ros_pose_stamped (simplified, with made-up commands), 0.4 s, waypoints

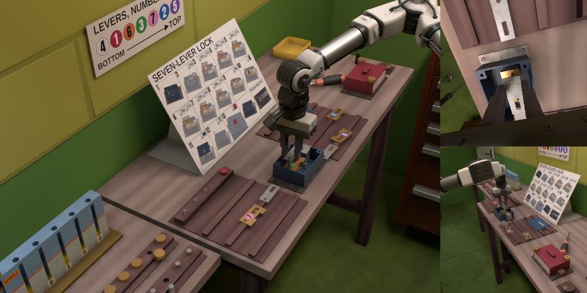R 670 129 61, -1 0 -100, 99 11 -1, 25. Base. Camera 107 1068 882, 52 -61 -59, -78 -63 -4
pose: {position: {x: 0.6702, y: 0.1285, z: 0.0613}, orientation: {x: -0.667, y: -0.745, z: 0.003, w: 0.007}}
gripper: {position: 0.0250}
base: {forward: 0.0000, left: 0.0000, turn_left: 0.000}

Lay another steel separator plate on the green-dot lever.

pose: {position: {x: 0.6703, y: 0.1285, z: 0.0522}, orientation: {x: -0.667, y: -0.745, z: 0.003, w: 0.007}}
gripper: {position: 0.0001}
base: {forward: 0.0002, left: 0.0002, turn_left: 0.000}
